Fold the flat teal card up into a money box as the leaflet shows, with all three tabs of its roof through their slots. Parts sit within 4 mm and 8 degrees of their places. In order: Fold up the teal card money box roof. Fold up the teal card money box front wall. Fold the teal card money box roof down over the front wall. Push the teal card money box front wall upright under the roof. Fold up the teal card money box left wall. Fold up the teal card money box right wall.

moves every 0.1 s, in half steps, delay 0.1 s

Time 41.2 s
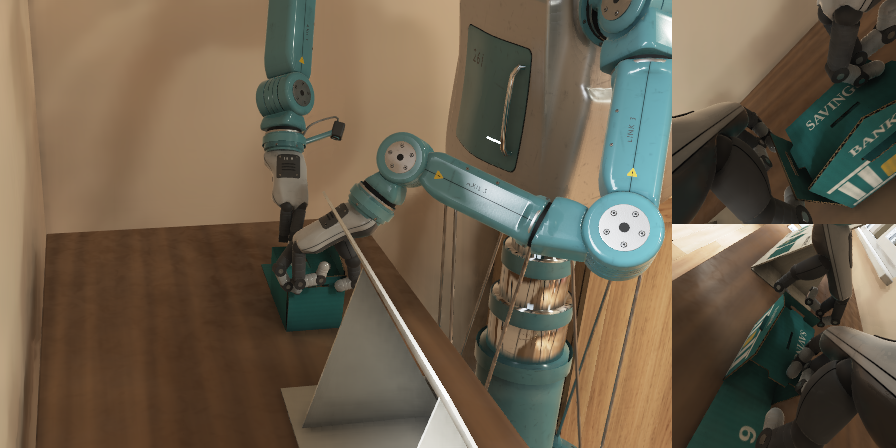C523 R493641562499600506507506400025t516518607i517573607m506544575e496536628 L504642526500600500597500524028t516483607i516423608m506456572e593606500

L497502510m500500501
Ri498508504
L500500496
R503510502i498509504 L503498483e507490483
L506498478e509488480
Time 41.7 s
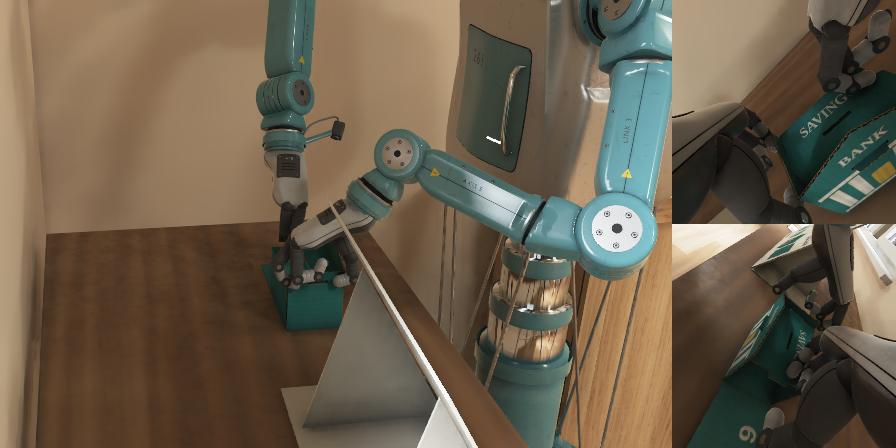C523 R493640562499600506507506400025t516518607i516574607m506544575e496536628 L504642526500600500597500524029t516483607i516423608m506456573e593605500

Lm500500501
Ri498509503 L500500496
Ri498510503
hold
hold
hold
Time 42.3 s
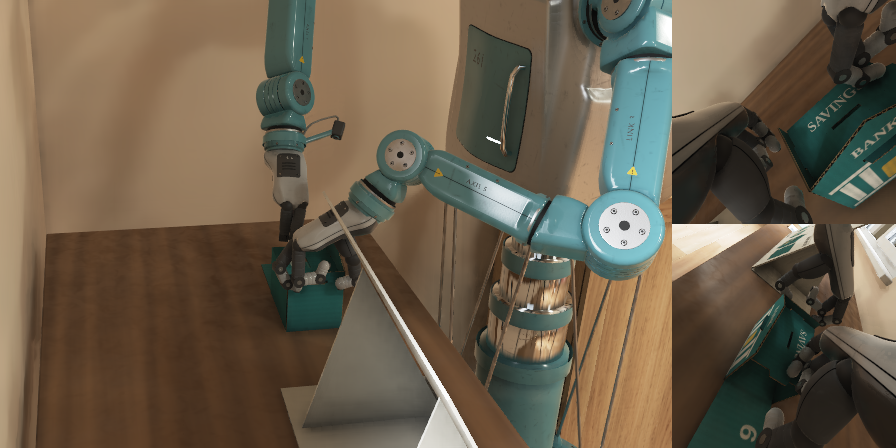C523 R494640562499600506507506400026t516518607i516575607m506544575e496536628 L504642524500600500597500524029t516484607i516423608m506456574e593604498

L499502497
hold
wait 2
Ri498509504 L503482495498502508500
L505460491495504516500
L504450489496504519500
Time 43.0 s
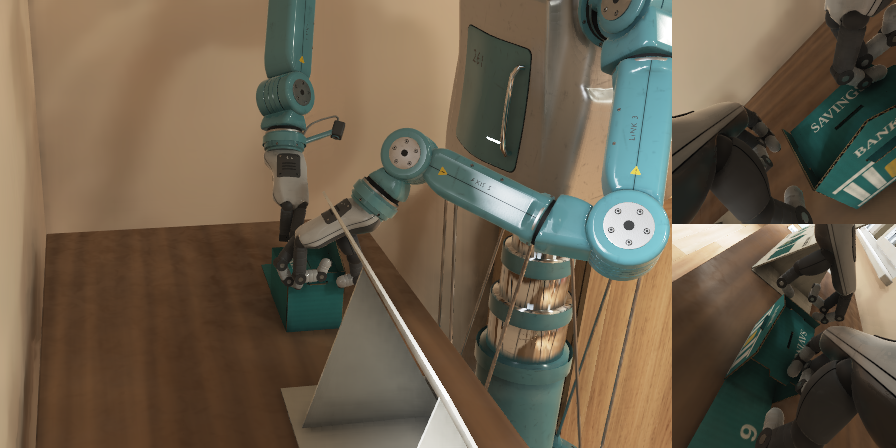C523 R494640562499600506507506400026t516518607i516575607m506544575e496536629 L505639523496600498597504523029t516484607i516423608m506456574e594604498

L503456490497502517500
L501474494498502511500
hold
hold
hold
hold
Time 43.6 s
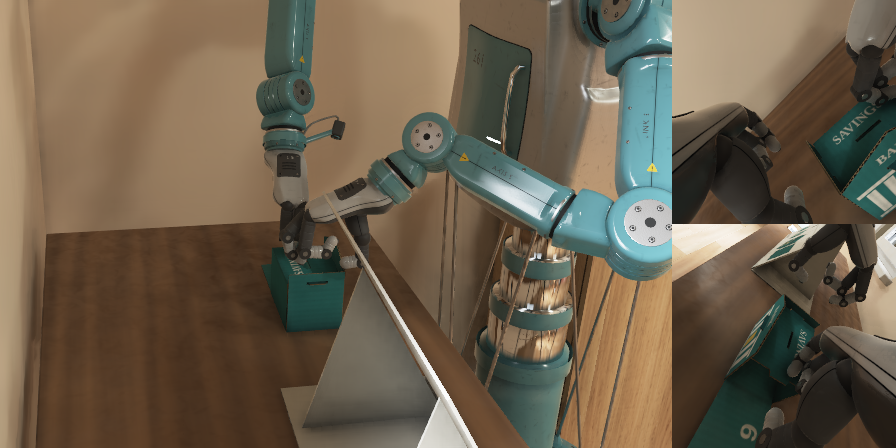C523 R494640562499600506507506400026t516518607i516576608m506544575e495536629 L505631522486599497597514521029t516484607i516423608m506456574e599602494

Li500499500
Lt501502504i500496506m500500505
Lt504509512i500488514m499497521
Lt499518516i502479515m498475542
Lt497524511i504478508m498452542
Lt499518504i505487502m499444526
Lt500510499m500467509
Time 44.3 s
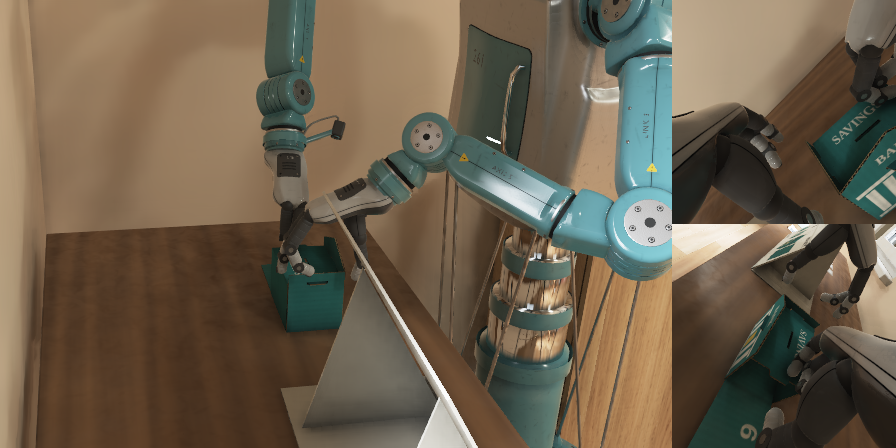C523 R494640562499600506507506400026t516518607i516576608m506544575e495536629 L505631522486599497597514521090t515509624i519395624m504412625e599602494

Lt500504499i502499500m500482500
Ri498508504
L500500500
R502504501 L520504509500502504500m500498500
R503496499 L544508524498504511500
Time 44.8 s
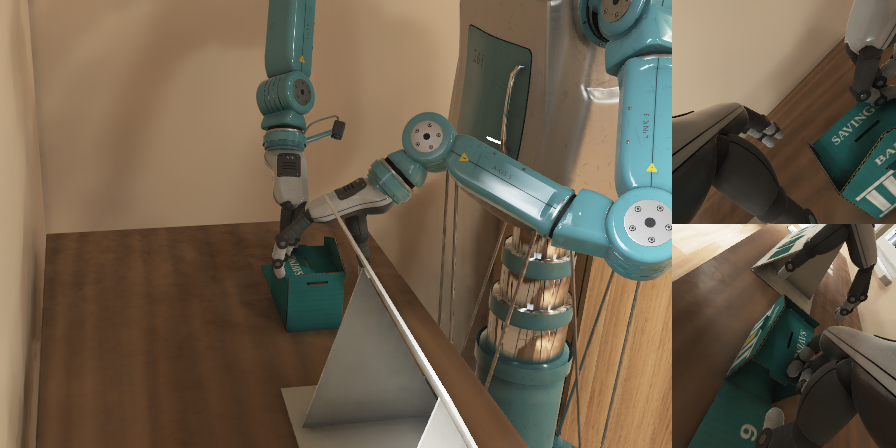C523 R494640562500600506507506400027t516518607i516576608m506544575e496536629 L507632523485599497597515520096t515513623i521394624m504394625e600602494

R501486498 L551510535497504512500
R500478500i499504501 L543510542498504511500
R492478530493500500500i501496498 L525510548
R483490564484500500500i501493497 L511510553
R469522568482504499500i501494497 L502514552
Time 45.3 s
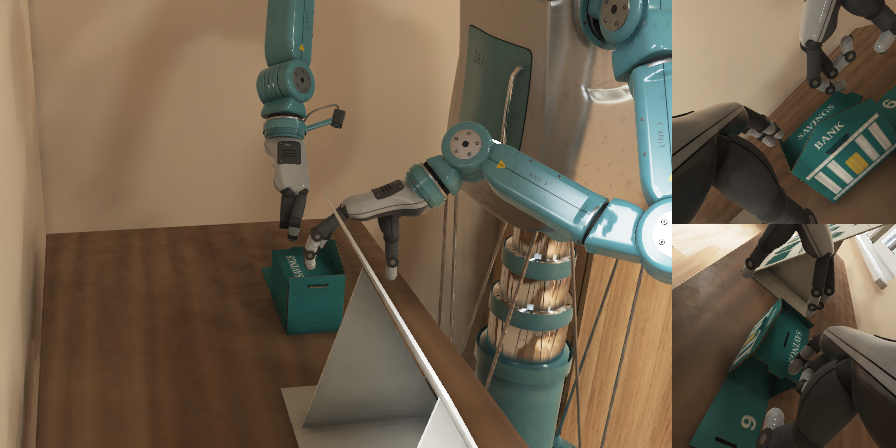C523 R492636568499600501507501400028t516518607i516579609m506544575e493533638 L516634534478597496596523517096t515513623i521394624m504393625e609606500

R461556547485510498500 L499516541
R465574524491512499500i500498499 L501524522e496510514
R473576510496510500500 L500528507
R483570501497506501500 L500528500
R495560497 L500524500
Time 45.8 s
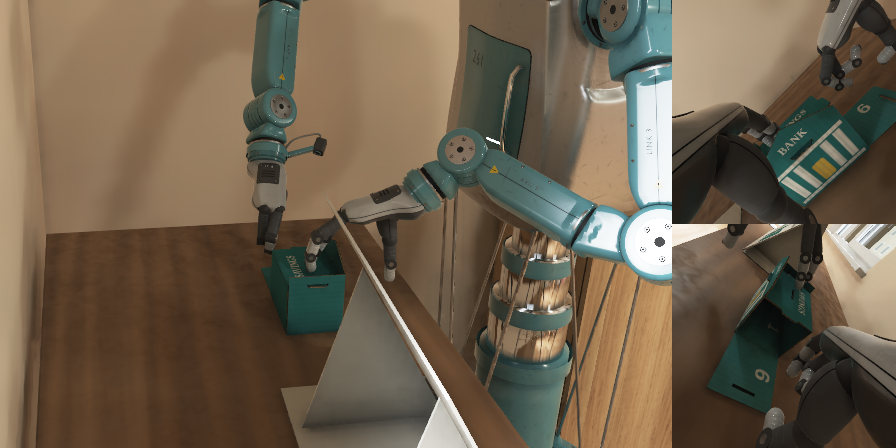C523 R485651574500600493499493400026t516518607i516575608m506544575e490550649 L516639540478597496596522517096t515513623i521394624m504393625e609609504

R500538496500502500500 L502516501
R501516498
Lm501502501
Lm501503501
hold
hold
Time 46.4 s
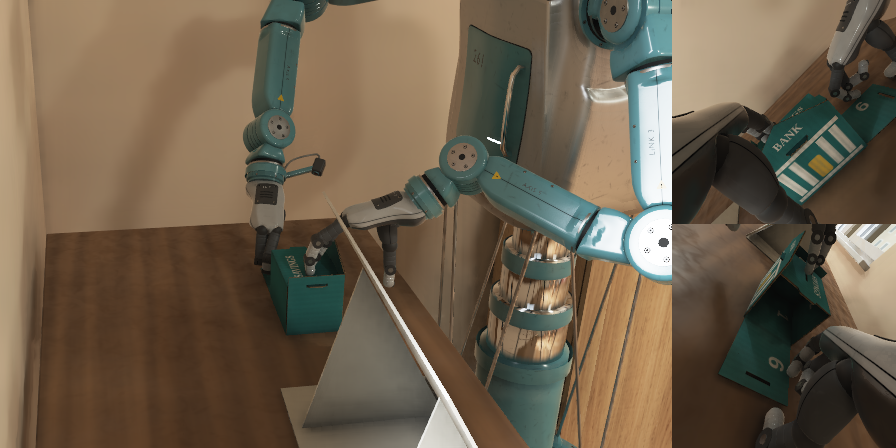C523 R484658574500600493498493400026t516518607i516575608m506544575e491559649 L515641540476597495595525517096t515513623i521394624m504392624e610609504

R499500497 Lm501504502
hold
R499502497 Lm502505502
hold
hold
R498500499 Lm501506502
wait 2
Lm501506502
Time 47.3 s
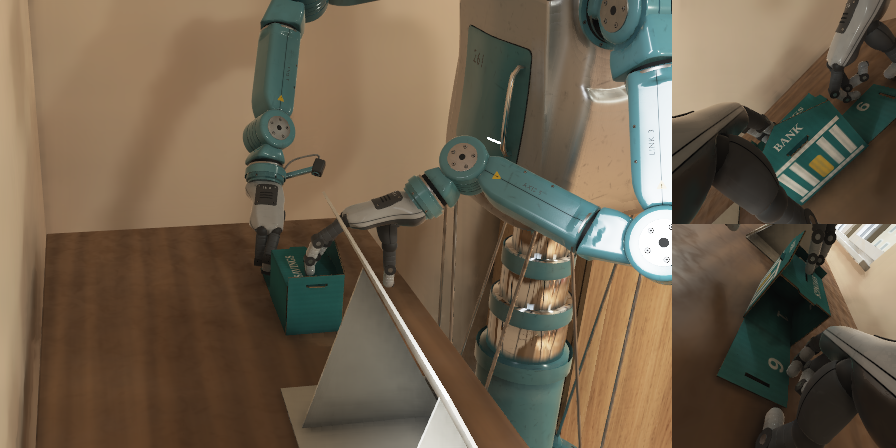C523 R484658573500600493498493400026t516518607i516575608m506544575e491559649 L515640540475597495595525517096t515513623i521394624m504393625e610609504

Lm501507502
hold
hold
hold
Lm502508501
hold
hold
hold
Lm501508502
hold
hold
hold
Lm501509502
hold
hold
hold
Lm501509502
hold
hold
Lm501510502
hold
hold
hold
Lm500510502
hold
hold
hold
hold
hold
hold
hold
hold
hold
Lm501510501
hold
hold
Lm501510502
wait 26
Lm501510502
hold
hold
R499504495
R500508488
R501510487500498500500
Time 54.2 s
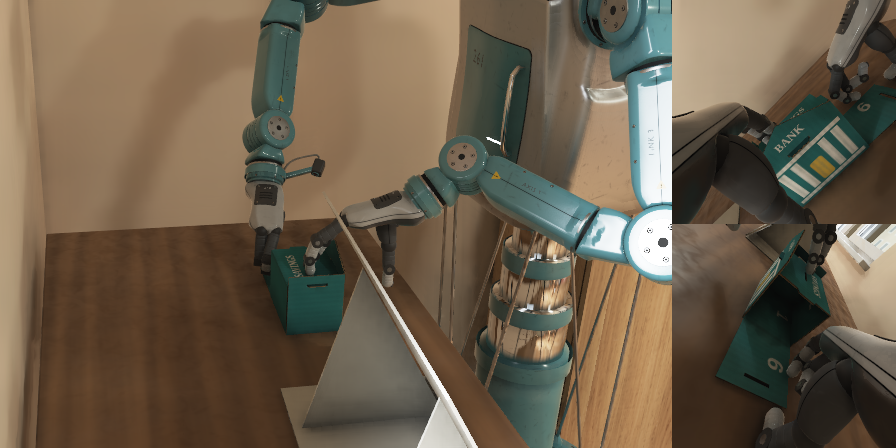C523 R484658573500600493498493400026t516518607i516575608m506544575e491560648 L515640540475597495595525517096t515513623i521394624m504394625e610609504

R503506488
R502504489
R502502489
Lm501510502
R501500494t501501500
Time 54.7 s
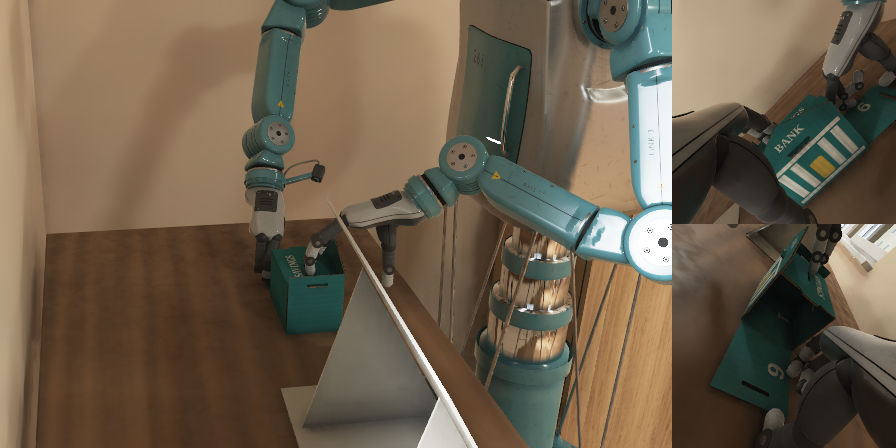C523 R485659570500600493499493400027t516518607i516575608m506544575e492561646 L515640540475597495595525517096t515513623i521394624m504394625e610609504

R502498497494500499500t501502499
R502494497488500500500
R502492497486500501500
R502490497484500500500 Lm501509502
R502488497482500499500
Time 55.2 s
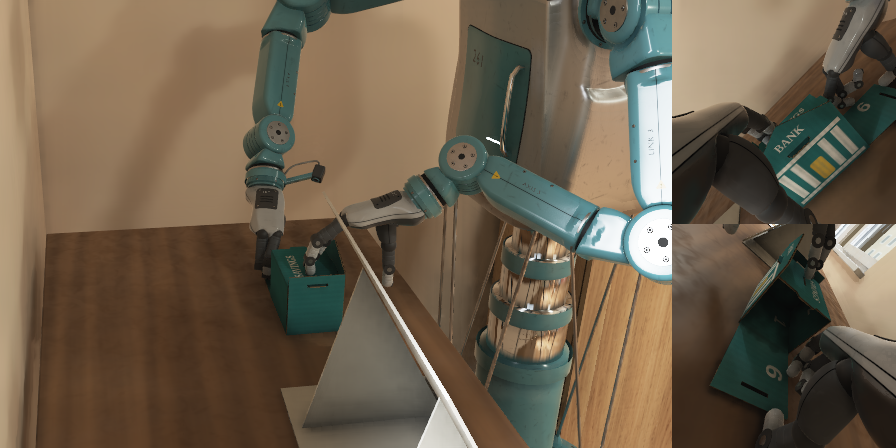C523 R485658570499599486499486401027t516518607i516575608m506544575e492566653 L515640540475597495595525517096t515513623i521394624m504394625e610609504

R502486497482500499500t502502499
R503486495480500498500
R502486497479502499500t502502499
R502484497479502499500 Lm502508502
R503482495481500500500t501502499e529552541
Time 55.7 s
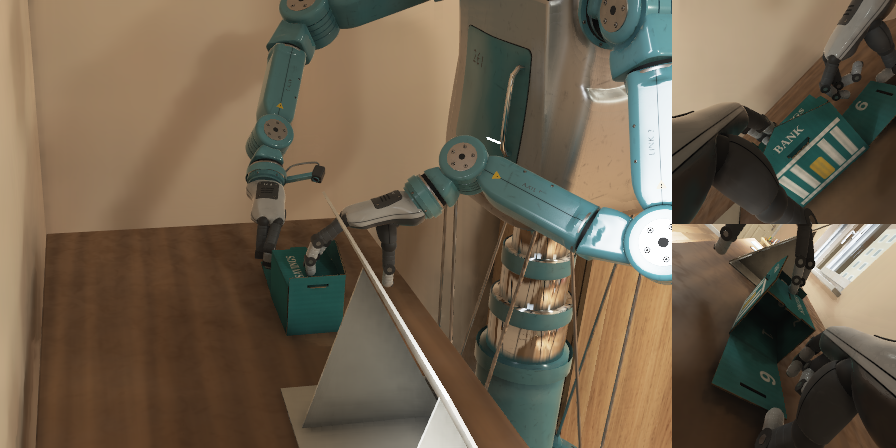C523 R485654569500595469499469405026t516519606i516575608m506544575e497577666 L515640540475597495595525518096t515513623i521394624m503394626e610609504

R504480493481500500500e534552536
R503480495479500499500e533548531
R502480492479500499500e532544524
R502480492479500499500t502501500
R503478490479500499500 Lm503508501
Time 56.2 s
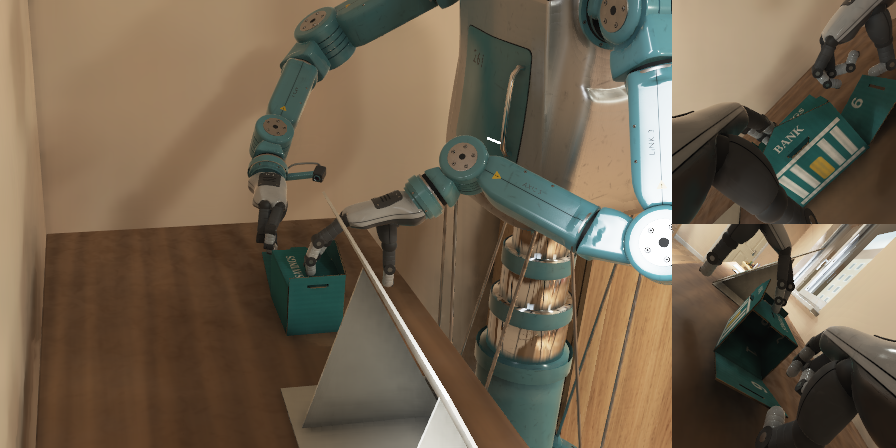C523 R485649568499589454499454411025t516520606i516575608m506544575e505589673 L515640540475597495595525518096t515513623i521394624m503394626e610609504

R504478489479500499500t501500500
R507472483474500501500 L502514501
R509464477465500500500t500500501
R508464475465500500500t500499501 Lm502507501
R506470474469502501500
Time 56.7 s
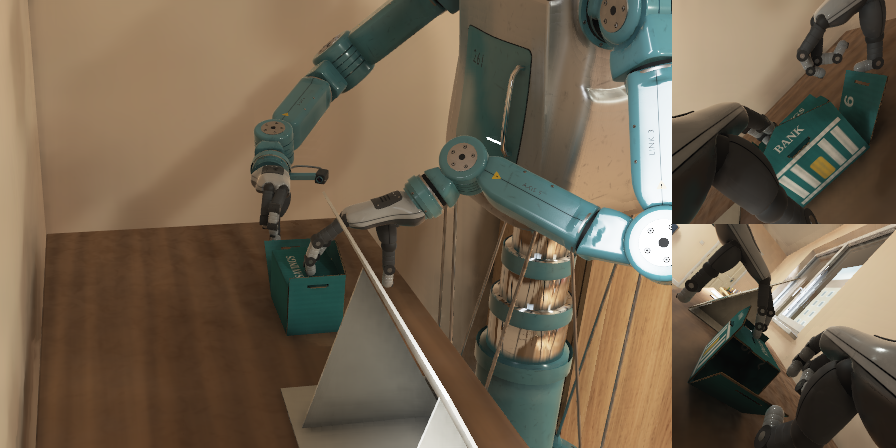C523 R487640563500575434499434425025t517519606i516575608m506544575e516601673 L515640539475597495595525518096t515513623i521394624m504394625e610609504

R507478469481502500500
R509486466t499500500 L503512502501502494500m502507502
R507496465504500500500
R508502467512500500500
R502502480512500500500 Lm502507502
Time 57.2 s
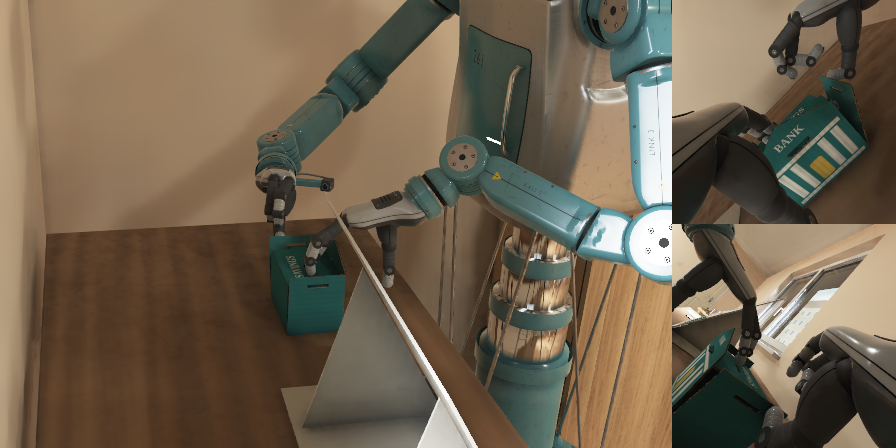C523 R489636555499569428499428431025t516519607i516575608m506544575e516602667 L515640539475597495595525517096t515513623i521394624m504394625e610609504

hold
hold
R500502500t500499500
hold
hold
hold
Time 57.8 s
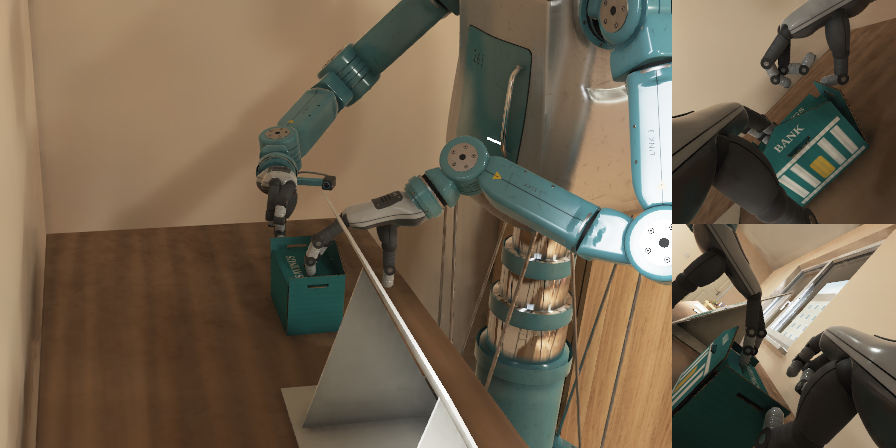C523 R489636553499572431499431428026t516518607i516575608m506544575e514601667 L515640540475597495595526517096t515513623i521394624m504394625e610609504

hold
R503502488510500499500 Lm502506501
R506504478519500500500
R503504479523500500500t500501500
R503504483523500500500
R501504487522500499500
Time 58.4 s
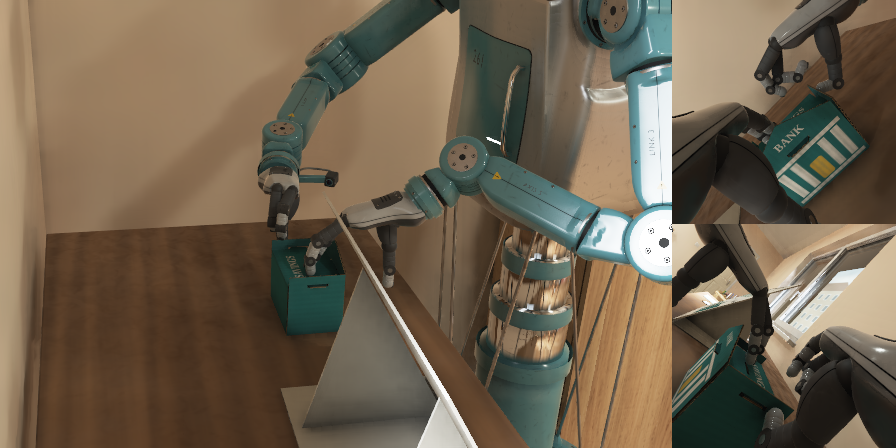C523 R490637550499581441499441419026t516518607i516575608m506544575e503589663 L515640540475597495595525517096t515513623i521394624m504394625e610609504

R501504491519500500500
R501504491518500501500
R500504493516498500500
R499502502516498500500 Lm502507502
R495502513517500499500
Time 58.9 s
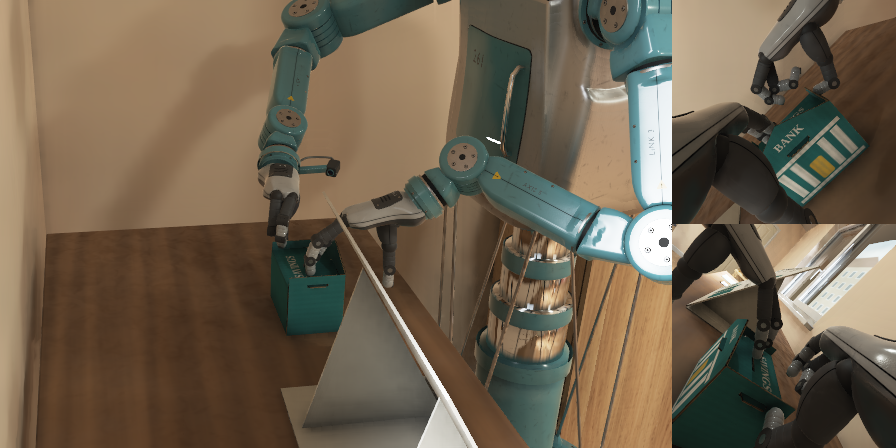C523 R490639549499589455500455411026t516518607i516575608m506544575e494573655 L515640540475597495595525518096t515513623i521394624m504393625e610609504

R495502513
R496502507504500500500
hold
hold
hold
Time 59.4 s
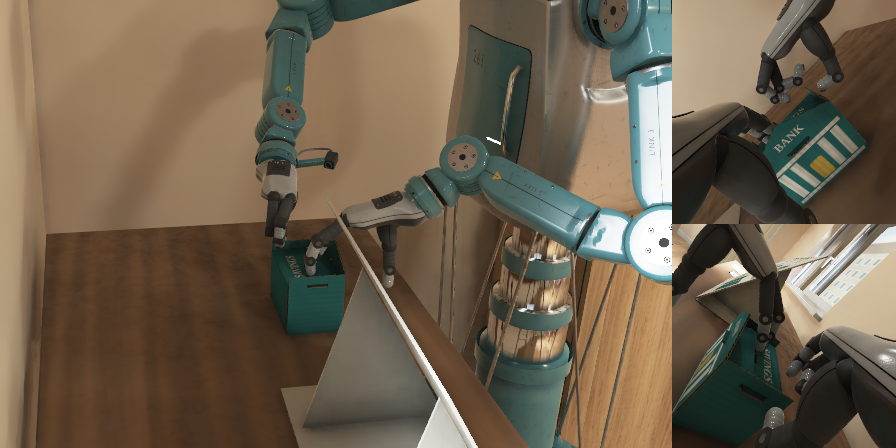C523 R490639551499592461499461408026t516519607i516575608m506544575e493568654 L515640540475597495595525517096t515513623i521394624m504393625e610609504

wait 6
R500500500 Lm501507501
hold
hold
L502512501
hold
hold
Lm501507502
hold
hold
hold
R499494502t500497500i500503500 L502504501
R498486503t499492508i499508508 L502494501
R498474503t499488514i499513516 L501474498
R499466506t499486515i499513515 L500456496
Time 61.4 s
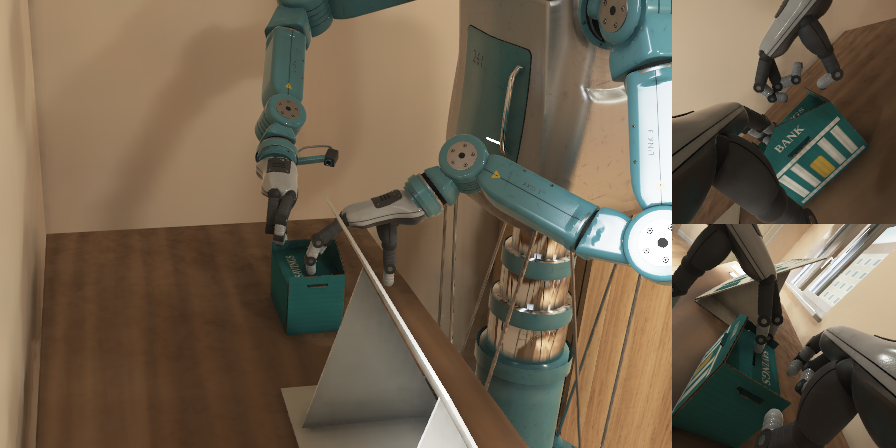C523 R489637552499592461499461408031t516515609i516579610m506544575e492566654 L515640540476597495595524517096t515513623i521394624m505396626e610609504

R499460518503504499500t500483510i500516508 L491450481500498500500m500497499
R497454533503510499500t500483503i500515501 L479452464m499494498
R498450547504514500500i501510498 L470454452500496504500
R498450559505516499500t500494498e494408529 L466456443499494506500
R497448563505518499500t500497499e501410533 L464458439499494506500m500499500
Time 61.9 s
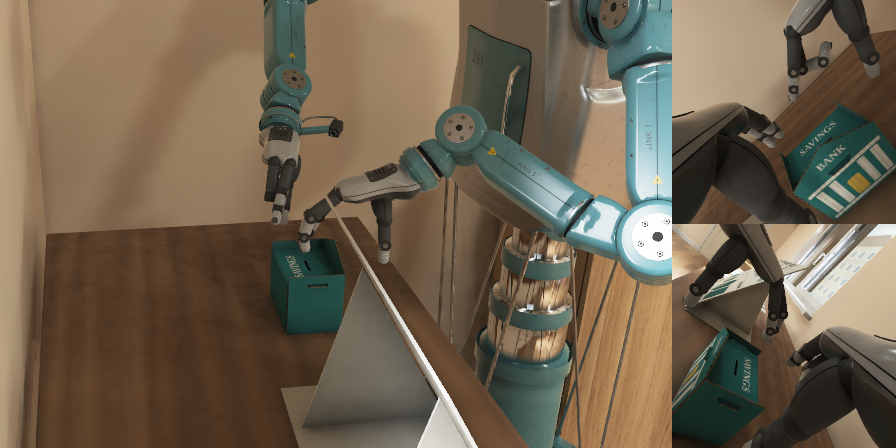C523 R489625560496593463492463408068t515490624i515603625m506544575e489546660 L511626532475597495595525519096t515512623i521394624m504395625e604605498

R496452558505516499500e506422536 L462458438499494506500
R497470536504510500500e506452517 L462458438499494506500
R499492513e502482504 L464462444499496506500
L477476463
L491492488499498502500
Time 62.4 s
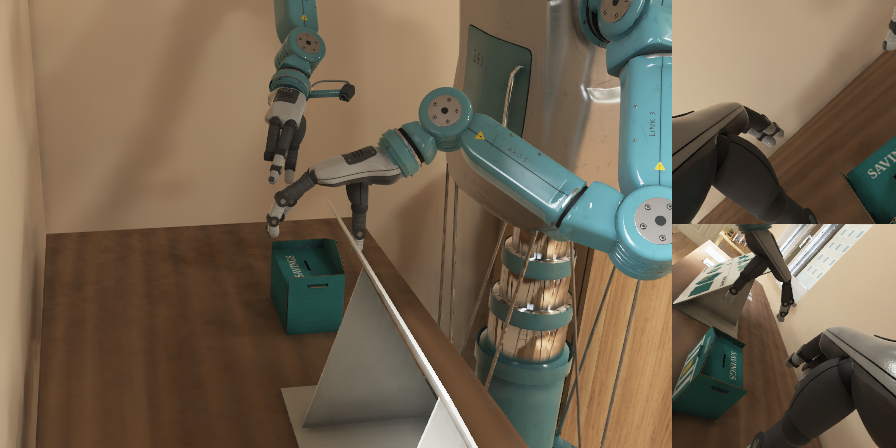C523 R488617570493594466483465408070t515488623i516601625m506544575e490535665 L502617517471595493593530523096t515512623i521394624m504394625e600600492

L500500500
hold
hold
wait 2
L501500503
hold
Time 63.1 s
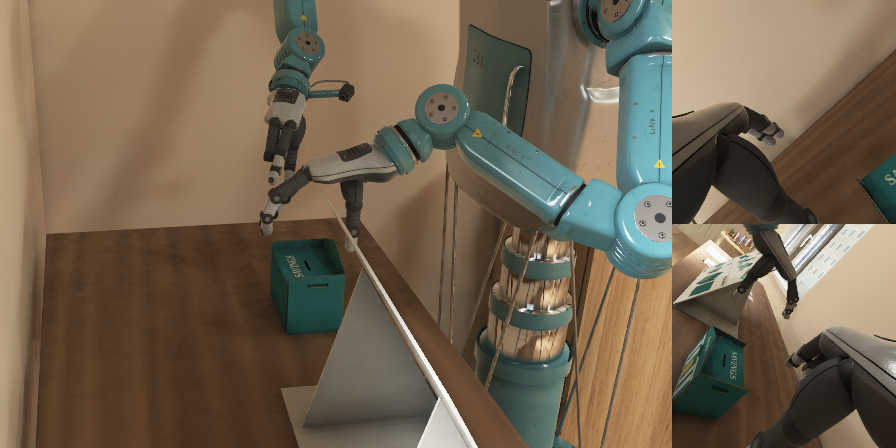C523 R488617570493594466483466408070t515488623i516601625m506544575e490535664 L501615515470595492592531524096t515512623i521394624m504394625e599600492

hold
hold
hold
hold
hold
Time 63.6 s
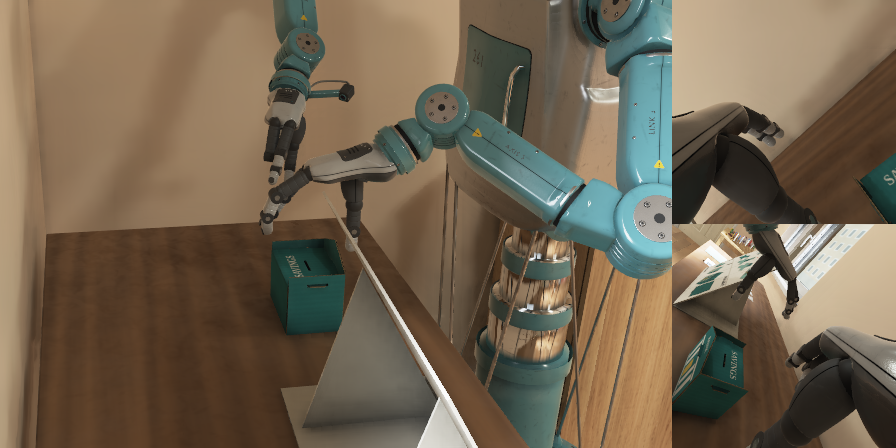C523 R488617570493594466483466408070t515488623i516601625m506544575e490535664 L501615516470595492592531524096t515512623i521394624m504394625e599600492

hold
hold
hold
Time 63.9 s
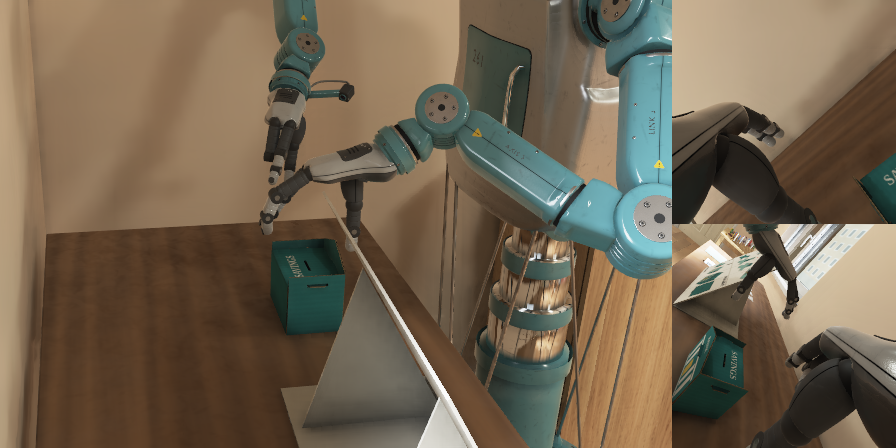C523 R488617570493594466483466408070t515488623i516601625m506544575e490535664 L501615516470595492592531524096t515512623i521394624m504394625e599600492

hold
hold
hold
hold
hold
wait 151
done
